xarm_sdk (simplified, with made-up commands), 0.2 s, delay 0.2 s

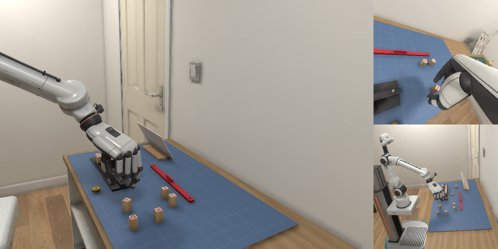R 507 -93 89, 1 1 -100, 78 -62 0, 24, tips 21 35 177, 22 99 179, 9 61 105, -14 57 93, -31 56 84. Base. Camera 344 -891 489, 41 87 -26, 91 -42 3
arm.set_servo_cartesian([506.6, -92.8, 88.6, 179.8, -1.0, 51.7])
arm.set_gripper_position(149)
arm.move_thumb(21.2, 34.7, 176.8)
arm.move_index(21.9, 98.6, 178.6)
arm.move_middle(8.6, 61.2, 104.7)
arm.move_ring(-13.9, 56.6, 93.1)
arm.move_little(-30.6, 55.8, 84.3)
base.move(0.0, 0.0, 0.0)

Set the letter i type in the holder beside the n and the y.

arm.set_servo_cartesian([509.8, -135.3, 72.7, 180.1, -0.2, 42.7])
arm.set_gripper_position(151)
arm.move_thumb(21.3, 34.7, 176.8)
arm.move_index(21.8, 97.9, 178.5)
arm.move_middle(8.4, 61.5, 105.1)
arm.move_ring(-13.9, 56.6, 92.7)
arm.move_little(-30.4, 55.8, 84.3)
base.move(0.1, 0.0, 0.0)
